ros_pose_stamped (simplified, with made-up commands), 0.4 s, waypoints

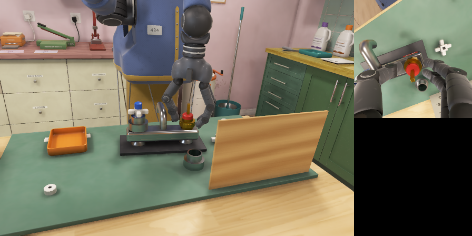R 709 -47 103, 0 0 -100, 45 89 0, 51, tips 0 -38 177, 15 36 178, -15 36 178. Base. Camera 1365 -271 410, -88 26 -41, 25 97 6
pose: {position: {x: 0.7086, y: -0.0468, z: 0.1028}, orientation: {x: -0.234, y: -0.972, z: 0.001, w: 0.000}}
gripper: {position: 0.0512}
thumb: {thumb_x: 0.0000, thumb_y: -0.0376, thumb_z: 0.1765}
index: {index_x: 0.0152, index_y: 0.0362, index_z: 0.1782}
middle: {middle_x: -0.0152, middle_y: 0.0359, middle_z: 0.1785}
base: {forward: 0.0000, left: 0.0000, turn_left: 0.000}

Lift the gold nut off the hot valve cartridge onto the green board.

pose: {position: {x: 0.7092, y: -0.0467, z: 0.1013}, orientation: {x: -0.587, y: -0.810, z: 0.000, w: 0.002}}
gripper: {position: 0.0404}
thumb: {thumb_x: 0.0000, thumb_y: -0.0322, thumb_z: 0.1765}
index: {index_x: 0.0152, index_y: 0.0317, index_z: 0.1782}
middle: {middle_x: -0.0152, middle_y: 0.0295, middle_z: 0.1785}
